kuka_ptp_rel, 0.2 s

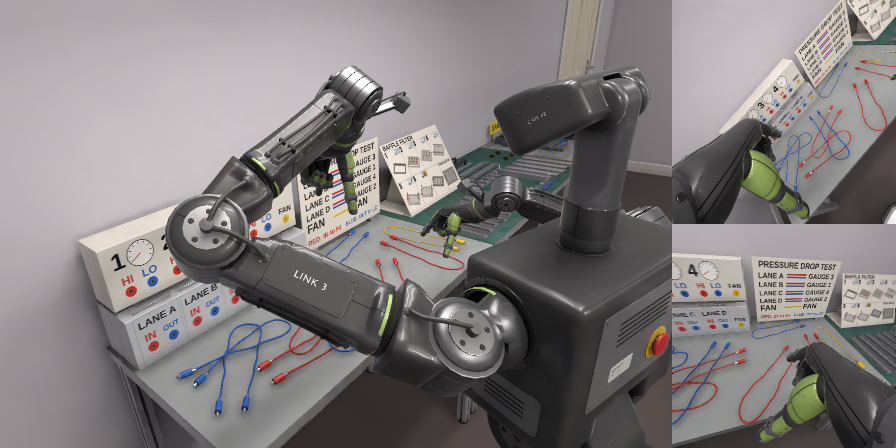R joints 40 56 -33 123 49 -70 75, 500 -193 191, 17 51 -84, 97 -25 5, 72, tips 15 -12 123, 15 106 124, 6 44 75, -10 40 66, -22 39 60. L joints 125 45 -75 114 94 -103 68, 396 158 436, 0 0 -100, -100 0 0, 72, tips 15 12 123, 15 -105 124, 6 -44 75, -10 -40 66, -21 -39 60. Torso joints 427. Base. Camera -267 551 738, 78 -46 -42, -53 -84 -6

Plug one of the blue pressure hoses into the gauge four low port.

R: PTP_REL {A1 -0.81, A2 0.00, A3 1.07, A4 0.64, A5 1.83, A6 -2.07, A7 4.59}
R: GRIP(71.6)
L: GRIP(71.5)
